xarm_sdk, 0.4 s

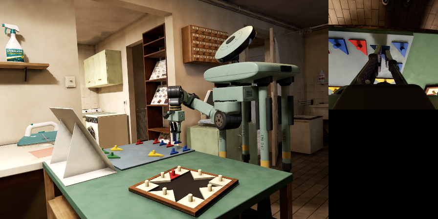R 467 -145 65, 0 0 -100, -8 100 0, 9. Base. Camera 1194 773 294, -58 -81 -6, -81 58 -5
arm.set_servo_cartesian([467.2, -145.2, 65.4, -179.8, 0.0, -175.3])
arm.set_gripper_position(61)
base.move(0.0, 0.0, 0.0)

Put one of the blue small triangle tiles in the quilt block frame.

arm.set_servo_cartesian([520.3, -78.7, 73.0, -180.0, 0.0, -173.4])
arm.set_gripper_position(0)
base.move(0.2, -0.2, 0.0)
